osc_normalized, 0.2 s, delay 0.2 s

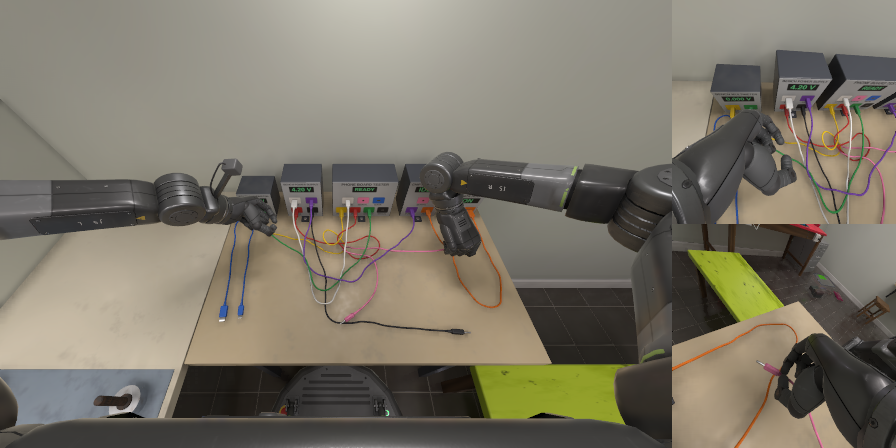R 421 -307 854, 12 -12 -99, -89 -45 -5, 0, tips 18 37 107, 20 52 108, 6 44 64, -11 43 56, -22 42 51. L 442 147 913, -16 -66 -74, -92 -16 34, 8, tips 18 -30 107, 18 -64 108, 7 -43 74, -10 -40 66, -21 -39 59. Base. Head 0 50. Camera 86 0 1383, 61 0 -79, 0 -100 0

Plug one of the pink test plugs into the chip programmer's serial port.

[0.021, 0.044, 0.020, 0.010, 0.012, 0.215, 1.00, 0.000, 0.000, 0.000, 0.000, 0.000, 0.000, 0.000, 0.000, 0.000, 0.000, 0.000, 0.000, 0.000, 0.000, 0.000, 0.000, 0.000, 0.000, 0.000, 0.000, 0.000, 0.83, 0.000, 0.000, 0.000, 0.000, 0.000, 0.000, 0.000, 0.000, 0.000, 0.000, 0.000, 0.000, 0.000, 0.000, 0.000, 0.000, 0.000, 0.000, 0.000, 0.000]
